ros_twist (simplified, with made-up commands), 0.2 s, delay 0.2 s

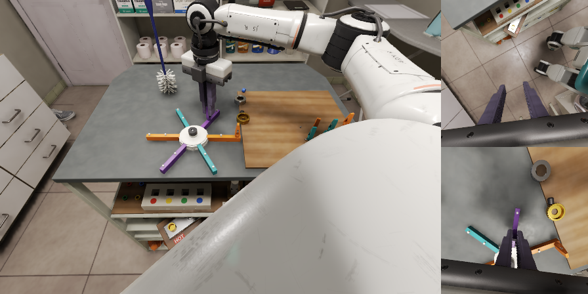R 510 -350 58, 1 0 -100, -96 -28 -1, 10. L 357 181 177, 0 0 -100, -88 -48 0, 40. Base. Head -42 50. Camera 124 -50 457, 47 -43 -77, -67 -74 0

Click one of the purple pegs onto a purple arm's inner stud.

right_twist: {linear: {x: -0.004, y: 0.003, z: 0.000}, angular: {x: 0.00, y: -0.02, z: 0.00}}
right_gripper: {position: 0.024}
left_twist: {linear: {x: 0.000, y: 0.000, z: 0.000}, angular: {x: 0.00, y: 0.00, z: 0.00}}
left_gripper: {position: 0.040}
cmd_vel: {linear: {x: 0.000, y: 0.000}, angular: {z: 0.00}}
head: {pan: 0.00, tilt: 0.00}
